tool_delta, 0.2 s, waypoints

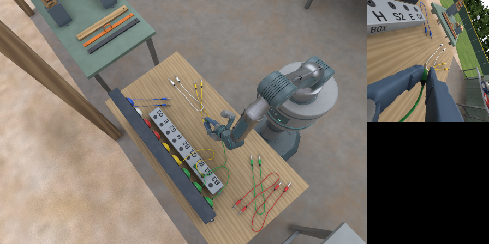R 21 1270 492, -49 55 68, 40 -55 73, 11. Base. Camera 1382, -9 93 36, 100 9 0

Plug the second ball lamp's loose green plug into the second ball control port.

R510495495510503484489 B500500500
